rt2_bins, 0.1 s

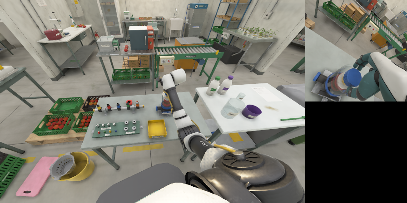R 559 -361 187, -1 0 -100, 94 -34 -1, 53, tips 15 13 124, 23 81 125, 6 81 125, -10 40 66, -21 39 60. Base. Head -22 46. Camera 67 -34 685, 64 -26 -72, -38 -93 0

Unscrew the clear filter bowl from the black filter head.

0 128 128 126 128 128 109 112 128 128 128 128 128 128 128 128 128 128 128 128 128 128 128 128 128 128 128 128
